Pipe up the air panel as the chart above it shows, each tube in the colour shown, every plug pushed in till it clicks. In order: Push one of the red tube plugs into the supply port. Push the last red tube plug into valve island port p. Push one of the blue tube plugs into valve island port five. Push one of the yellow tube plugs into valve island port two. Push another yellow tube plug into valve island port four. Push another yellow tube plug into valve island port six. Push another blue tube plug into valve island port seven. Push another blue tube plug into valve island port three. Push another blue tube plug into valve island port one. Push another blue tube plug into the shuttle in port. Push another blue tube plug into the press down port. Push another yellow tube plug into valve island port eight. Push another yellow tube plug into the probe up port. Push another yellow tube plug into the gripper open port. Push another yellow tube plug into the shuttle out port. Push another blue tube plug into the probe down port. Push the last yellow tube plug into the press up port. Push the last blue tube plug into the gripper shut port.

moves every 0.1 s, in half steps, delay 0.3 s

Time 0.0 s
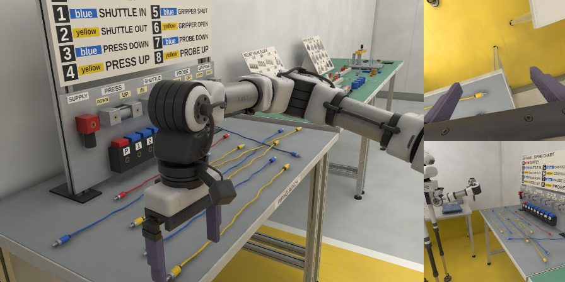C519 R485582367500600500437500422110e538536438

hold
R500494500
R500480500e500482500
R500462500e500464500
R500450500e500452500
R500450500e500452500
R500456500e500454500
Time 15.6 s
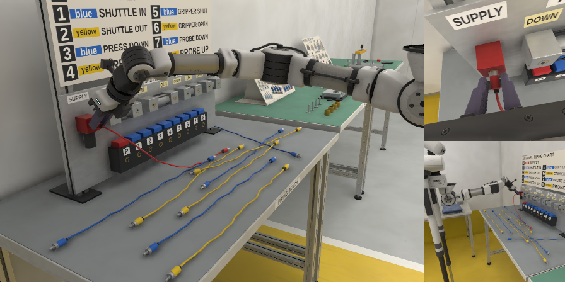C519 R419563484440571537552500585021e538529493

R524470490500502500500
R548464502500510502500
R568476519500520500500
R578498543500530500500
R578520559500538500500
R574536571500542500500
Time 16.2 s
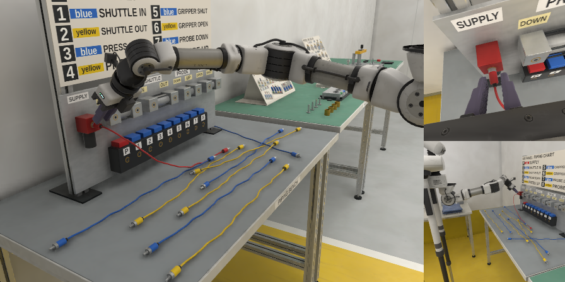C519 R426558484441570540556500583021e543525498

R571540574498542498500
R569542574498542498500
R567542574500542498500
R565544573500540500500
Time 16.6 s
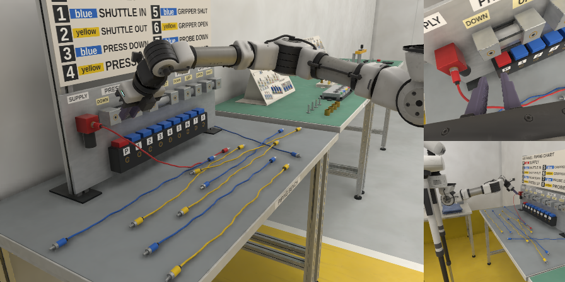C519 R441562495453570554575500566021e550526505

R565546573500540500500
R565546573500540500500
R565544573500542498500
R565544573500542498500
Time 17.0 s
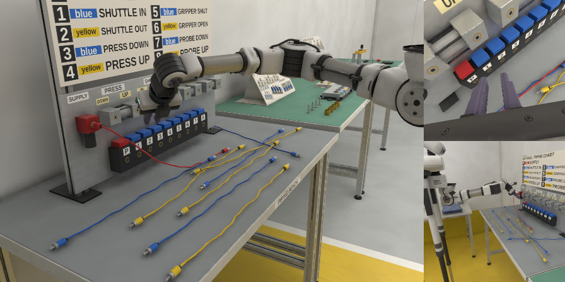C519 R456572512472571565592501539021e555529511

R565544571500540500500
R565544571500540500500
R565544571500542500500
R563542571500542498500e518516511
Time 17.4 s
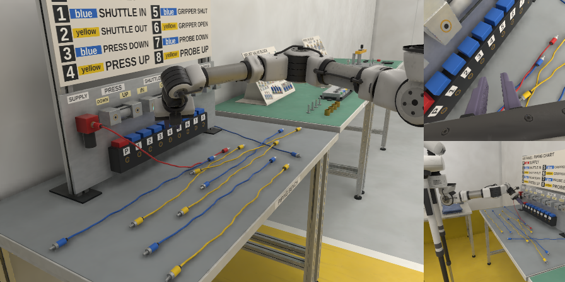C519 R467580525490571570599500514021e559534514

R565544571500540498500e518506511
R565544571500540500500e516506511
R568544570500540500500
R564544567500540500500
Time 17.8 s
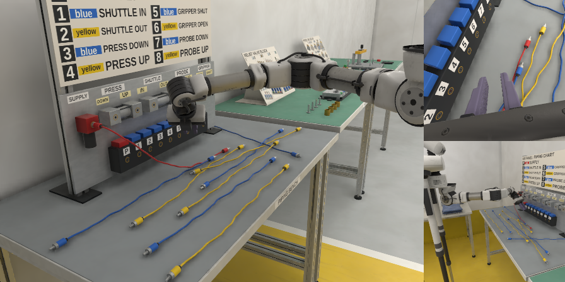C519 R481589540510571570599500486021e563538517

R562542565500540500500
R556538558500540500500
R547538546500538500500
R530536529500528500500
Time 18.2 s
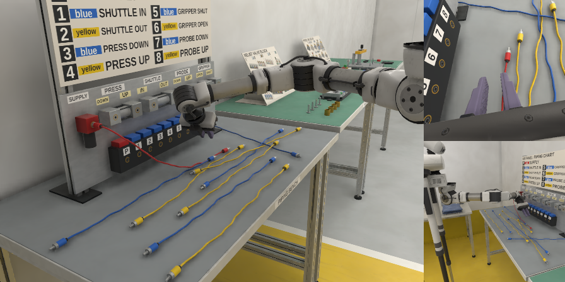C519 R494598554529571564591500458021e566542519

R518534515500518500500
R507520505
hold
hold
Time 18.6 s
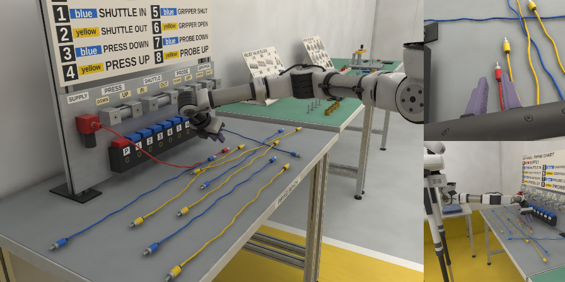C519 R502605563544571556579500438021e564547518

R507510507
R516522517e511518508
R521532520500502500500
R516532517
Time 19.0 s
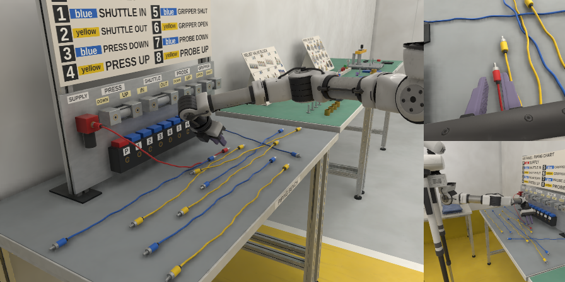C519 R503607563544571555578500437021e564548518

R509526509
R504522503
R500512500
hold
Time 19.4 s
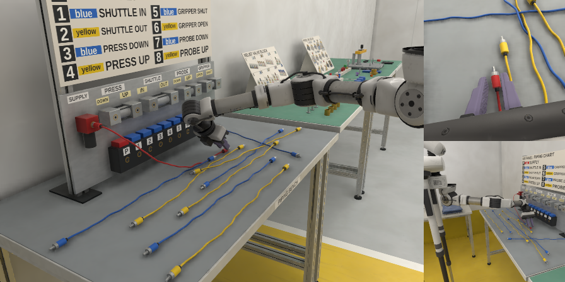C519 R506613567545571554577500436021e566552519

hold
R500500500500500500478
hold
hold
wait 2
